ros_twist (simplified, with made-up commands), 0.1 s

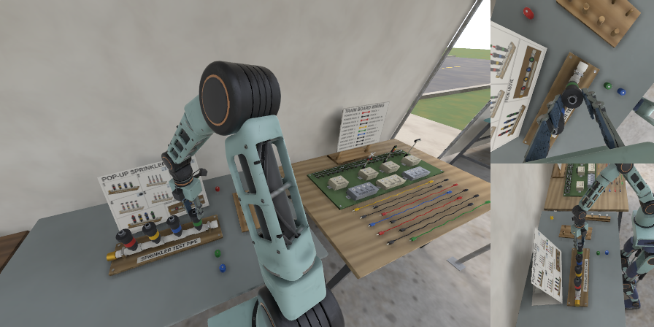R 463 168 169, 1 0 -100, -72 -70 -1, 47. Base. Camera 1 106 755, 74 -27 -62, -34 -94 0

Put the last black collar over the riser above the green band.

twist: {linear: {x: 0.000, y: 0.000, z: 0.000}, angular: {x: -0.03, y: 0.01, z: -2.03}}
gripper: {position: 0.036}
cmd_vel: {linear: {x: 0.000, y: 0.000}, angular: {z: 0.00}}
